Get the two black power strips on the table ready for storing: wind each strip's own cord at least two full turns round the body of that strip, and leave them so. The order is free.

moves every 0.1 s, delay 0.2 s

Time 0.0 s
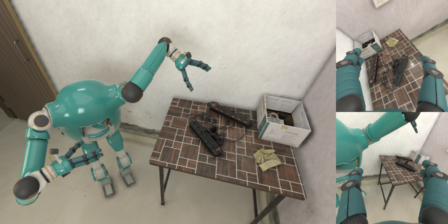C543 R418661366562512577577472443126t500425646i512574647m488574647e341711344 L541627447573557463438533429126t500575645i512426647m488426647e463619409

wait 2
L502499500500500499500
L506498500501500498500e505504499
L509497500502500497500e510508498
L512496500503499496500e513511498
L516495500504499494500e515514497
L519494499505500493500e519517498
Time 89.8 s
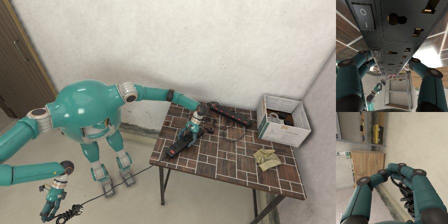C543 R361733321469558425497578562000t500495642i512499639m488506640e329652335 L529738434460583462568500427062t500538645i512459646m488459646e506705513

R520494477491495497500 L504492497500489499500
R522496477490495497500 L504493497500488500500
R523498478488494497500e517504497 L503495497500487500500
R524497479487493496500e518505499 L504496497500486500500
R525495480487493496500e517507499 L504497497499486500500
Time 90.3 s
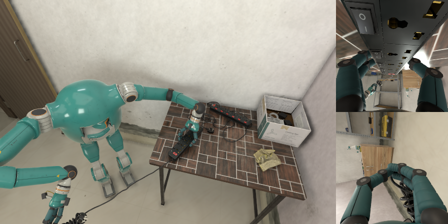C543 R371729309477547415496587550000t500495642i512499639m488507640e334653334 L530736433467584457579500439062t500538645i512459646m488459647e505705514

R525492482487492496500e517506500 L504498496499485500500
R526488483486492496500 L504497496500484500500
R527485485485492495500 L504497496500484500500
R527484487485492495500 L504497495499483500500
R527483489485491496500 L505497495499482500500
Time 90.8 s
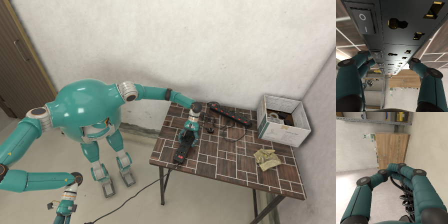C543 R386725299493526404497596526000t500495642i512499639m488507640e343656333 L532736431478584451592500460062t500538645i512459646m488459647e502706517

R528482491484491496500 L505498495500482500500
R529480494484492495500 L504497495500481500500
R528479496485492495500e508511500 L504497495499481500500
R527479499485491495500e503515499 L505497495499481500500
R526478502485492495500e501517499 L505497494500480500500
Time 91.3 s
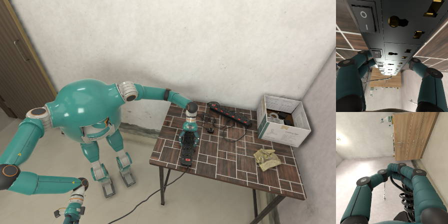C543 R402715293509498400503600498000t500495642i512499639m488507640e352658334 L534735427494584447599500490062t500538645i512459646m488459647e500708519

R527476505485492495500e500516499 L505497494500480500500
R526477507485492496500e502516500 L505497494499480500500
R525477511486493496500e502513500 L504497494499479500500
R525475514486493496500e504513501 L505497493499479500500
R524476517487493496500e503514501 L505498494500479500500
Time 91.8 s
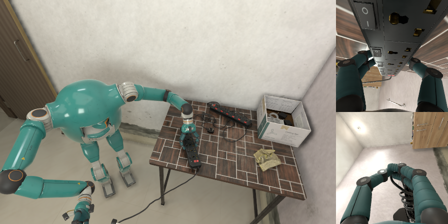C543 R417703295523471407513595473000t500495642i512499639m488507640e354667333 L536735424512584447598500522062t500538645i512459646m488459646e500710518

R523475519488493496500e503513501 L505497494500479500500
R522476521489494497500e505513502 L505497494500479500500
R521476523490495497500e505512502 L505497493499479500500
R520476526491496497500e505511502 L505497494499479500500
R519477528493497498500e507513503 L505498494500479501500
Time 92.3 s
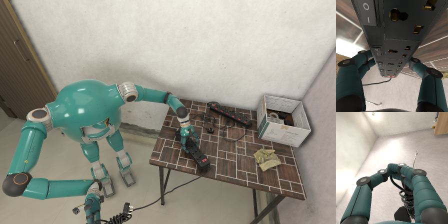C543 R431690305532450420523586455000t500495642i512499639m488507641e356674334 L539735420529584454585500553062t500538645i512459646m488459646e501712513

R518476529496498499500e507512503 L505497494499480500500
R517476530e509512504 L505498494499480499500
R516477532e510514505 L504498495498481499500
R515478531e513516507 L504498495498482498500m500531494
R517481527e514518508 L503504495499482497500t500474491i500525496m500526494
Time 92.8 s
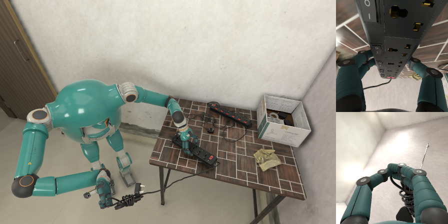C543 R442677320535442426528581449000t500495642i512499639m488507641e360680336 L541735417544583466561500579062t500538645i512459646m488458647e505714504

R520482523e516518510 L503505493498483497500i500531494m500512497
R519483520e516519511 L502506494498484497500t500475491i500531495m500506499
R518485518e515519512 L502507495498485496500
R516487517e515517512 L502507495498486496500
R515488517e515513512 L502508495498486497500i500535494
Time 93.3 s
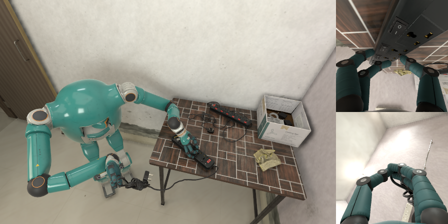C543 R452667334534442426528581449000t500495642i512499639m488507641e368690340 L544733414559578479534500594036t500526644i512454646m488492640e506717494

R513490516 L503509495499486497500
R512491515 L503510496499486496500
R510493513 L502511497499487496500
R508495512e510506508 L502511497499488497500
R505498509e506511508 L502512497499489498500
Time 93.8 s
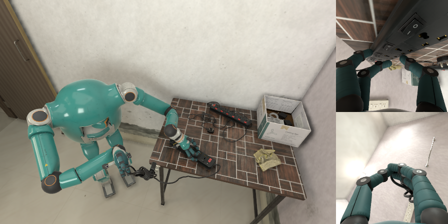C543 R459661343534441427528581448000t500495642i512499639m488507641e377695346 L545734411570571492512500599037t500526644i512451646m488493640e506720485

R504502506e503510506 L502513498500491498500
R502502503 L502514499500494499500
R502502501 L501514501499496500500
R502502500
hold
